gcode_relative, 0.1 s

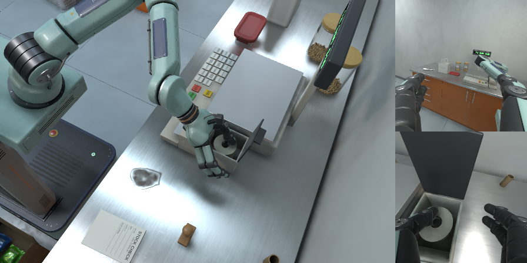R 118 -830 101, 3 -70 -71, -99 -13 8, 99, tips 0 -62 176, 15 60 178, -15 60 179. L 410 116 423, 31 -95 -9, -93 -32 18, 152, tips 0 92 177, 15 -91 178, -15 -91 178. Camera -334 -889 948, 49 17 -85, 45 -89 8

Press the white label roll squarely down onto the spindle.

T1 G91 G1 X0.5 Y0.1 Z7.0 A0.0 B0.0 C0.0 S100.4
